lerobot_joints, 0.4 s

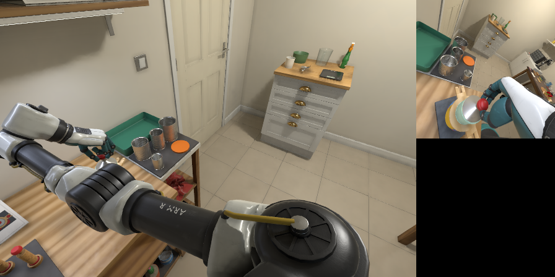R joints 70 -14 29 -41 -112 105, 619 -191 1056, -1 0 -100, -22 -97 0, 18, tips 10 31 124, 21 65 127, 4 62 125, -10 40 66, -21 39 60. Torso joints 397. Base. Head -51 39. Camera 52 -68 1510, 48 -60 -64, -78 -63 1
{"j1.pos": 69.9, "j2.pos": -13.9, "j3.pos": 28.6, "j4.pos": -40.8, "j5.pos": -111.8, "j6.pos": 105.4, "grip.pos": 19, "thumb_x.pos": 9.9, "thumb_y.pos": 30.9, "thumb_z.pos": 123.5, "index_x.pos": 21.3, "index_y.pos": 65.4, "index_z.pos": 126.9, "middle_x.pos": 4.2, "middle_y.pos": 62.1, "middle_z.pos": 125.0, "ring_x.pos": -10.1, "ring_y.pos": 40.3, "ring_z.pos": 66.3, "little_x.pos": -21.1, "little_y.pos": 38.9, "little_z.pos": 59.6, "t1.pos": 397.0, "forward.pos": 0.0, "left.pos": 0.0, "turn_left.pos": 0.0, "pan.pos": -51.0, "tilt.pos": 39.1}

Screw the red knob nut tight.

{"j1.pos": 70.1, "j2.pos": -13.7, "j3.pos": 28.3, "j4.pos": -40.5, "j5.pos": -111.5, "j6.pos": 105.5, "grip.pos": 5, "thumb_x.pos": 14.4, "thumb_y.pos": 33.7, "thumb_z.pos": 123.9, "index_x.pos": 20.4, "index_y.pos": 60.7, "index_z.pos": 125.9, "middle_x.pos": 4.2, "middle_y.pos": 61.2, "middle_z.pos": 125.1, "ring_x.pos": -10.2, "ring_y.pos": 40.1, "ring_z.pos": 66.1, "little_x.pos": -21.6, "little_y.pos": 38.7, "little_z.pos": 59.7, "t1.pos": 396.9, "forward.pos": 0.1, "left.pos": 0.0, "turn_left.pos": 0.0, "pan.pos": -50.9, "tilt.pos": 39.1}
